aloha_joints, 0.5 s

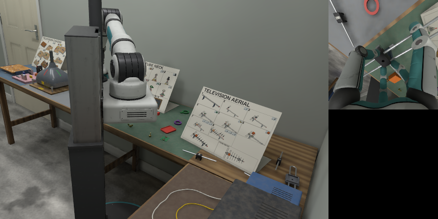R joints -100 59 65 0 56 148, -61 675 123, 0 0 -100, 67 -74 0, 39, tips 0 -26 146, 89 -29 145, 17 23 146, -16 23 146, -88 -29 145. Torso joints 697. Base. Camera -28 -948 676, 23 89 -40, 97 -22 7
[-1.749, 1.036, 1.126, -0.004, 0.974, 2.587, 0.25, 0.000, -0.026, 0.146, 0.089, -0.029, 0.145, 0.017, 0.023, 0.146, -0.016, 0.023, 0.146, -0.088, -0.029, 0.145, 0.697, 0.000, 0.000, 0.000]

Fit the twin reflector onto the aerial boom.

[-1.748, 1.057, 1.121, -0.004, 0.957, 2.587, 0.15, 0.000, -0.009, 0.139, 0.089, -0.029, 0.145, 0.007, 0.011, 0.139, -0.007, 0.012, 0.140, -0.089, -0.029, 0.145, 0.697, 0.000, 0.000, 0.000]
